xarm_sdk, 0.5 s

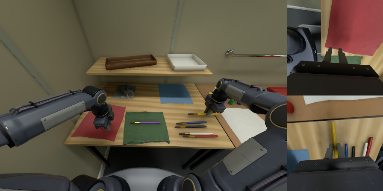R 440 -415 44, 1 0 -100, -100 0 -1, 14. L 327 187 80, 0 0 -100, 100 0 0, 21. Base. Head 0 42. Camera 55 -1 550, 74 0 -67, 0 -100 0
right.set_servo_cartesian([439.5, -415.0, 44.3, -179.7, 0.1, -89.8])
right.set_gripper_position(106)
left.set_servo_cartesian([327.2, 187.0, 80.2, 179.7, 0.1, 90.1])
left.set_gripper_position(165)
base.move(0.0, 0.0, 0.0)
head.move(-0.1, 42.1)

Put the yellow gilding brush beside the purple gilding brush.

right.set_servo_cartesian([424.0, -335.1, 55.3, -179.7, 0.2, -89.8])
right.set_gripper_position(77)
left.set_servo_cartesian([327.2, 187.1, 80.2, 179.7, 0.1, 90.1])
base.move(0.2, 0.2, 0.0)
head.move(-0.1, 42.2)
